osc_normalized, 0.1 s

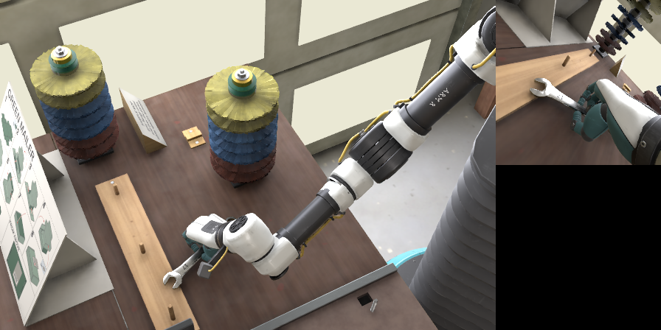R 448 -560 9, 4 -9 -100, -14 -99 8, 3, tips 18 33 106, 18 60 108, 7 43 64, -10 40 58, -21 41 52. Base. Camera 940 -106 1242, -49 -33 -81, -56 83 0

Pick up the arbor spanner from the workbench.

[0.012, -0.008, 0.082, 0.002, 0.002, 0.042, 1.00, 0.000, 0.000, 0.000, 0.000, 0.000, 0.000, 0.000, 0.000, 0.000, 0.000, 0.000, 0.000, 0.000, 0.000, 0.000, 0.000, 0.000, 0.000]
